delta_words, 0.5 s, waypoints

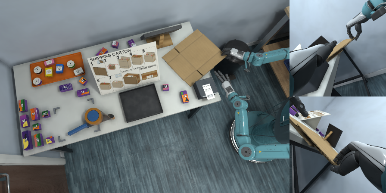R 545 1402 739, -54 79 29, -70 -61 37, 13, tips 15 26 124, 19 53 125, 3 55 124. L 514 1419 525, -11 87 47, 47 46 -75, 30, tips 55 -104 75, 27 -143 97, 4 -154 102. Base. Camera 2226, -1 96 30, 100 1 0

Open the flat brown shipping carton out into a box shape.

R right 4 up 4 away 23 tipnear 2 ccw 4 tipright 5 close 13t504530489i500483491m501491496 L left 9 down 35 away 8 close 1t500500500i500500500m500500500 B500500500
